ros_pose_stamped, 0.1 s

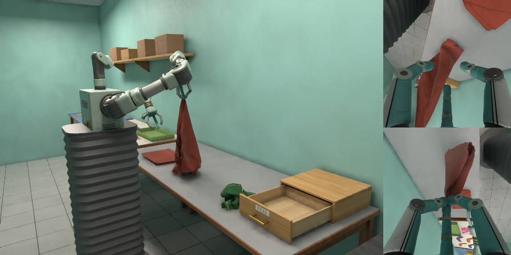R 506 -104 531, 22 13 -97, -70 71 -7, 0, tips 0 -7 142, 8 3 142, -6 2 142. L 455 215 310, 10 -57 -82, 52 73 -44, 60, tips 0 38 146, 33 -19 147, -33 -19 147. Base. Camera -366 -1632 691, 51 84 -20, 85 -52 -3
right_pose: {position: {x: 0.5061, y: -0.1044, z: 0.5313}, orientation: {x: -0.381, y: 0.915, z: 0.015, w: 0.129}}
right_gripper: {position: 0.0000}
right_thumb: {thumb_x: 0.0000, thumb_y: -0.0070, thumb_z: 0.1417}
right_index: {index_x: 0.0082, index_y: 0.0030, index_z: 0.1422}
right_middle: {middle_x: -0.0062, middle_y: 0.0020, middle_z: 0.1415}
left_pose: {position: {x: 0.4555, y: 0.2149, z: 0.3096}, orientation: {x: 0.247, y: 0.921, z: -0.273, w: 0.126}}
left_gripper: {position: 0.0601}
left_thumb: {thumb_x: 0.0000, thumb_y: 0.0376, thumb_z: 0.1465}
left_index: {index_x: 0.0330, index_y: -0.0190, index_z: 0.1469}
left_middle: {middle_x: -0.0332, middle_y: -0.0193, middle_z: 0.1468}
base: {forward: 0.0000, left: 0.0000, turn_left: 0.000}

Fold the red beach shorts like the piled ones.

right_pose: {position: {x: 0.5059, y: -0.1043, z: 0.5319}, orientation: {x: -0.381, y: 0.915, z: 0.015, w: 0.129}}
right_gripper: {position: 0.0260}
right_thumb: {thumb_x: 0.0000, thumb_y: 0.0139, thumb_z: 0.1267}
right_index: {index_x: -0.0205, index_y: -0.0124, index_z: 0.1160}
right_middle: {middle_x: 0.0218, middle_y: -0.0128, middle_z: 0.1155}
left_pose: {position: {x: 0.4556, y: 0.2149, z: 0.3097}, orientation: {x: 0.247, y: 0.921, z: -0.273, w: 0.127}}
left_gripper: {position: 0.0599}
left_thumb: {thumb_x: 0.0000, thumb_y: 0.0375, thumb_z: 0.1465}
left_index: {index_x: 0.0329, index_y: -0.0190, index_z: 0.1470}
left_middle: {middle_x: -0.0337, middle_y: -0.0190, middle_z: 0.1470}
base: {forward: 0.0000, left: -0.0001, turn_left: 0.000}
